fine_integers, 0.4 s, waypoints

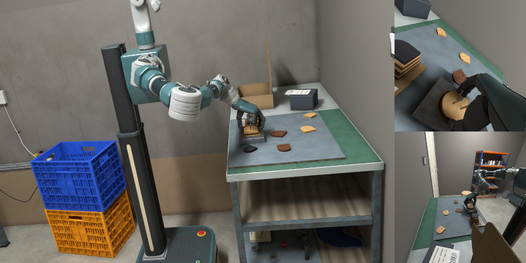R 446 -125 907, 2 0 -100, 100 2 2, 53, tips 14 11 124, 24 79 125, 6 78 125, -10 42 57, -22 41 52. Camera 442 -1578 1458, -14 93 -35, 98 9 -15
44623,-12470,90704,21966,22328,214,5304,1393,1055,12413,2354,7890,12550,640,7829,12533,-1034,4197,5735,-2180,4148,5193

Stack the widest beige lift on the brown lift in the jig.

44583,-12478,90685,21971,22326,220,6473,1430,528,12413,2358,8571,12551,642,8583,12548,-1026,4066,5941,-2117,4068,5258
